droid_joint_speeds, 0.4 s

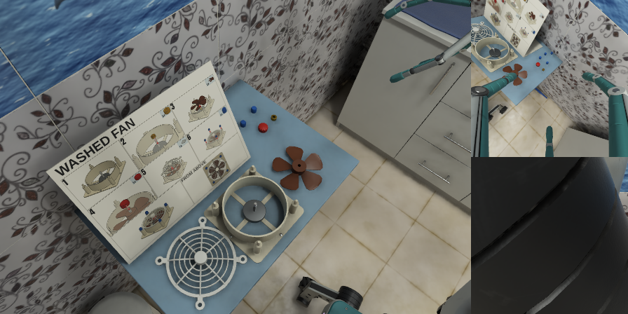R joints 85 119 -48 126 -68 75 -85, 361 -417 322, 62 10 -78, 15 -99 0, 157, tips 0 -85 200, 74 42 200, -74 42 200. Torso joints 313. Base. Camera 347 270 829, 28 -44 -85, -83 -56 2

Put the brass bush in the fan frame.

[-0.46, -0.71, 0.15, -0.18, -0.47, 0.25, 0.18, 0.28, 0.000, 0.039, 0.000, -0.031, -0.017, 0.000, 0.031, -0.017, 0.000, 0.000, 0.000, 0.000, 0.000]
